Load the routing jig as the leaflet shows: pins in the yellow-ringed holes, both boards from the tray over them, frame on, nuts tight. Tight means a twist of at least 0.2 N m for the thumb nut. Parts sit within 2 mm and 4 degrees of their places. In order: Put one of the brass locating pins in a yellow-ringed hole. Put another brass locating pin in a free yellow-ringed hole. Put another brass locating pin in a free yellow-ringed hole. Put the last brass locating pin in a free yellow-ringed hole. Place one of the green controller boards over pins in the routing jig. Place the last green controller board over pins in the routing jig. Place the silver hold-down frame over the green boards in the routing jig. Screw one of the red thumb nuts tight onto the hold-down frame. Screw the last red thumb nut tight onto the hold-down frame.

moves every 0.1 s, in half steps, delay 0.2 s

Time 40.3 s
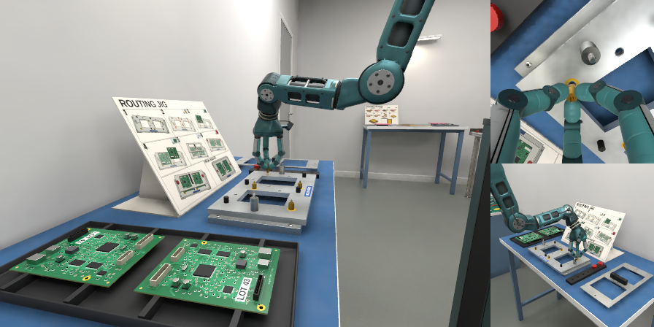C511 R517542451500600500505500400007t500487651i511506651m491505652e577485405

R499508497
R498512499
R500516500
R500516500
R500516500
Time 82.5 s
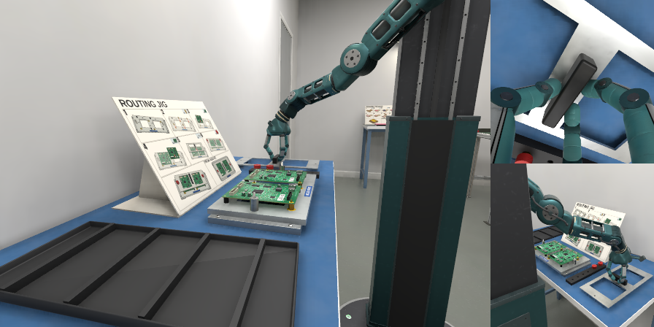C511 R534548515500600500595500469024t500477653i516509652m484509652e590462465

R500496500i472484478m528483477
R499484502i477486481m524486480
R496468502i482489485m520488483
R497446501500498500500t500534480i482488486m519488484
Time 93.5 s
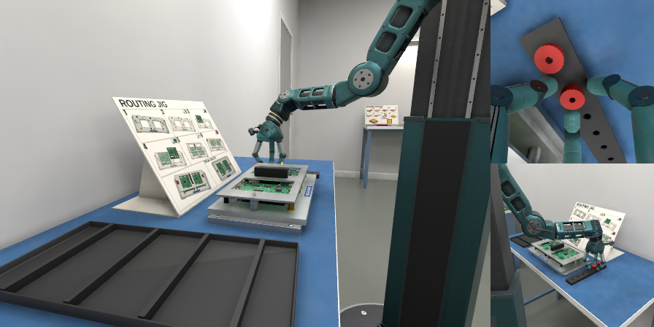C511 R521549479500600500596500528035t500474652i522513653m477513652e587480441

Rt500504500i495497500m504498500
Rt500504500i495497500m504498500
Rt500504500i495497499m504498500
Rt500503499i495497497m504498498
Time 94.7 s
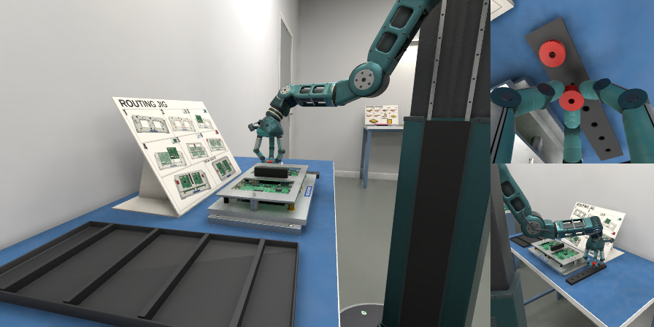C511 R521543479499600500596500529020t500481652i515509652m484509652e588480440

R511452460498436499500t500516492i479488487m520488488
R515468446498434499500t500518491i477487485m522487486
R516482437499432497500
R517494435498434499500
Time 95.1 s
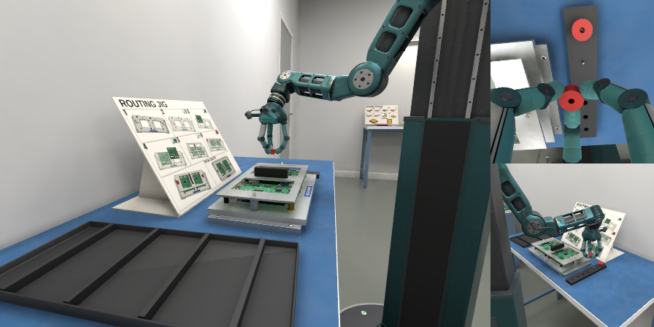C511 R524532471499600501573500569020t500481652i515509652m484509651e587480440

R516500440498438499500
R515504446498446499500
R511508455498458499500t500515493i480488488m519489489
R508518468500474500500t500513494i482490490m517490491
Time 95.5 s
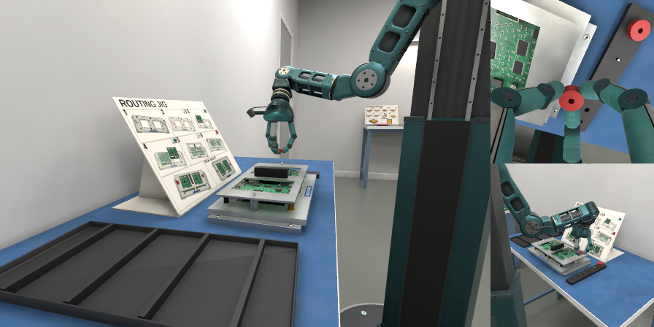C511 R527531459500600500536500593019t500482652i515509652m484509651e587481436

R506524478500486500500t500512495i484490491m515491492
R504516490
R501506498t500512494
hold
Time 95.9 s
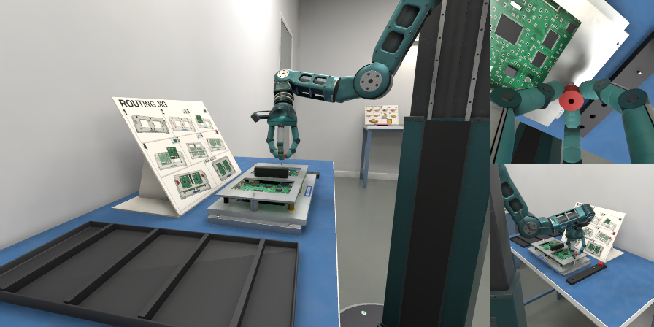C511 R529535454500600500524500597020t500481652i515509652m484509652e588482434

hold
R499504502498488499500
R499508502500478500500
R499510502500484500500
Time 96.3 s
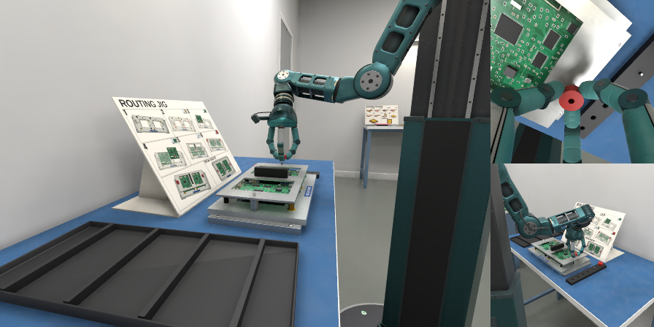C511 R529535454500600500521500598020t500481652i515509652m484509652e587481434

R500510500500494500500
R500508500
R501504498500506500500
R502502501500538500500
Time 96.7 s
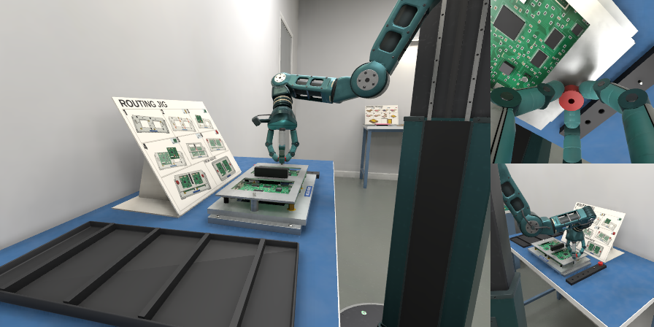C511 R528537454500600500514500599020t500481652i515509652m484509652e586481435

R502502501500572500500
R502500501500590500500t500513494i483490490m517490491
R502500501500594500500t500515493i480489488m519489489
R502500501500594500500t500517491i478487486m521488487
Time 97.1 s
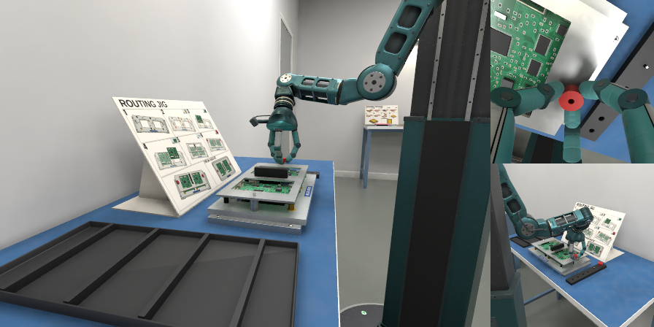C511 R529538454500600500553500585020t500481652i515509652m484509652e592483432

R502500501502596501500t500518491i477487485m522487486
R503500499502596501500
R503500499502594501500
R503500499500594500500
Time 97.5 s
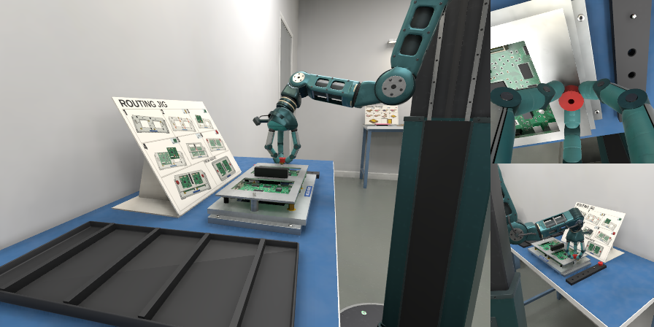C511 R529538454500600500595500532019t500481652i515508652m484509652e601487425

R500500500500588500500
R500500500502556501500
R500500500502522501500
Rt500515492i480488488m519488488
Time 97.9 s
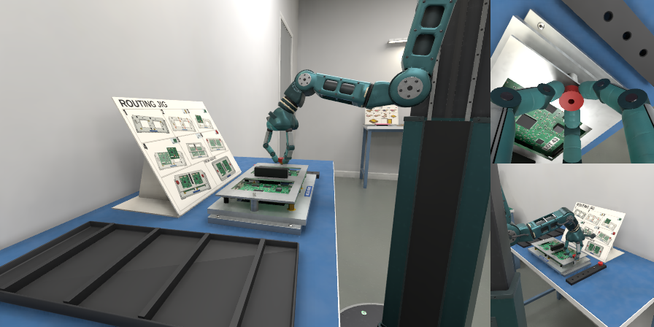C511 R529538454500600500597500476019t500482651i515508652m484509652e605487421

Rt500512494i484491491m515491491
Rt500509496i488493494m512493494
Rt500503499i496497498m504497498
Rt500499500i501500500m501500500
Rt500499500m499500500
Rt500499500i501501500m499501500
Rt500498500i501501500m498501500
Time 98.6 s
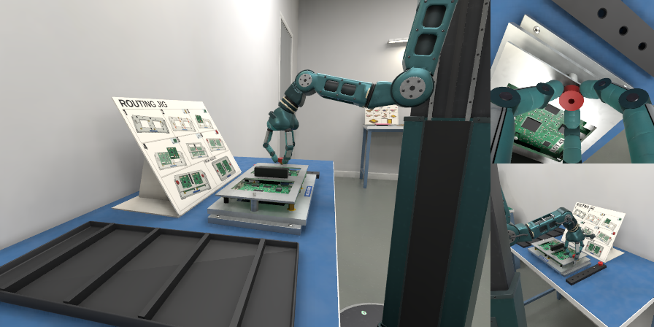C511 R529538454500600500597500475023t500480652i516509653m482510652e605487421

Ri502501499
hold
Ri503502500
Rt500499500m499501500
R501500494
R508498472500494500500t500499500
R515496457500488500500t500499500i501501500
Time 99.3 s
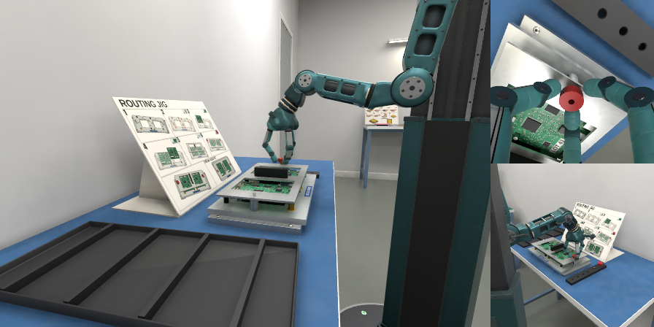C511 R529538454500600500597500475030t500477652i520511652m480512652e605487420

R517498484500488500500
R515500528500488500500
R510500556500488500500
R508502564501490498500
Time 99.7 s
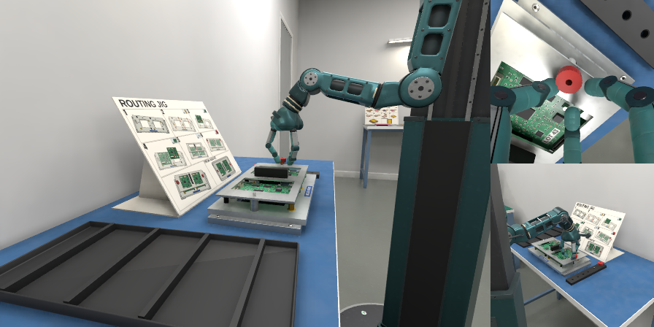C511 R531537450499600500599501483033t500473653i521512652m479512652e608488419

R488502535499490497500t500507498
R462498500498490499500
R449498476500488500500t500501500
R443498470501490503500
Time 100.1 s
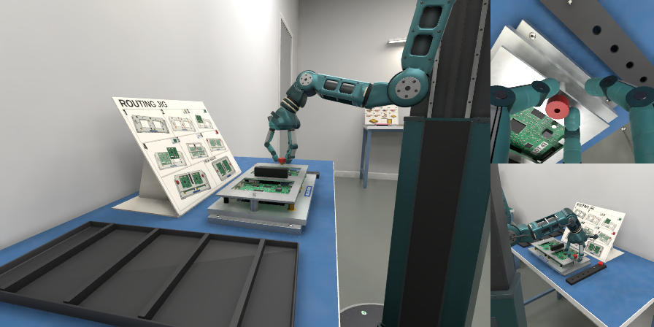C511 R530538458501600499600499491034t500476652i521512652m476514653e603487423

R477500469502490501500m507496498
R521502470500490500500t500499500
R550500472500488500500m501500500
R560502471498488499500
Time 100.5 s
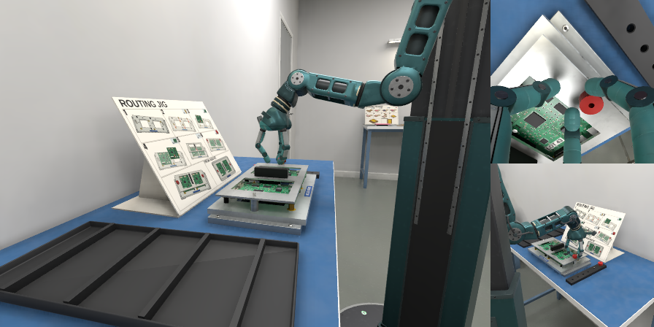C511 R524537452500600501600500499033t500476652i524514653m480512652e602487422

R542500497497490501500i493496498
R514500534500490500500
R493502557500490500500i499499500
R487502567501490498500t500504499
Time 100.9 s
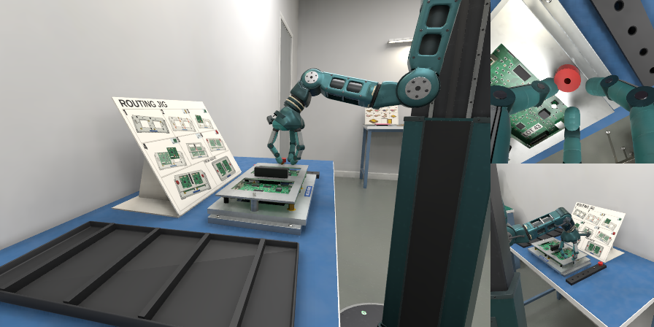C511 R533537451499600499600501507034t500472653i521512652m480512652e607488420

R480502537499490497500t500508498
R466498493500490500500
R458498462502488501500t500501500
R454498453501488503500
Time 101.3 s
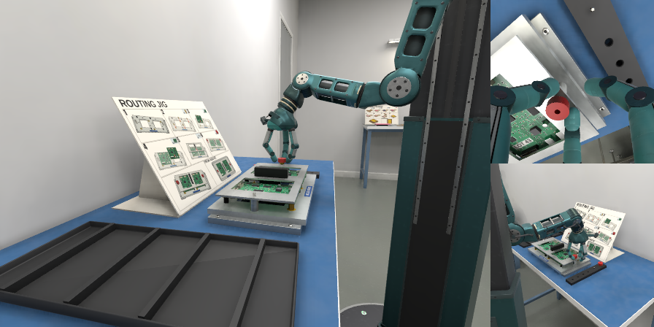C511 R529538458501600500599499515034t500477652i521512652m475514654e601486425

R483500463502490501500t500499501m507496498
R524502477500490500500
R554502484498490499500m501500500
R567502487497490498500
